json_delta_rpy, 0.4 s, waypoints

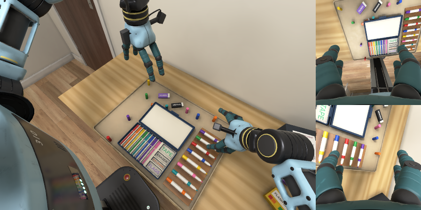R 514 -151 954, 24 50 -83, 80 38 46, 112, tips 19 -66 131, 19 66 131, -19 66 131, -19 -66 131. L 429 138 1116, 0 0 -100, 0 -100 0, 112, tips 19 66 131, 19 -66 131, -19 -66 131, -19 66 131. Base. Camera 225 -176 1431, 35 43 -83, 75 -67 -3

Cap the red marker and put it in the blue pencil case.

{"right": {"position": {"x": -40.8, "y": 18.7, "z": -8.0}, "rotation": {"roll": 13.8, "pitch": 28.5, "yaw": -1.2}, "thumb": {"thumb_x": 0.0, "thumb_y": 0.2, "thumb_z": 0.1}, "index": {"index_x": 0.0, "index_y": -0.2, "index_z": 0.1}, "middle": {"middle_x": 0.0, "middle_y": -0.2, "middle_z": 0.1}, "ring": {"ring_x": 0.0, "ring_y": 0.3, "ring_z": 0.1}}, "left": {"position": {"x": 0.0, "y": -0.1, "z": 0.0}}, "base": {"forward": 0.6, "left": -0.3, "turn_left": 0.0}}
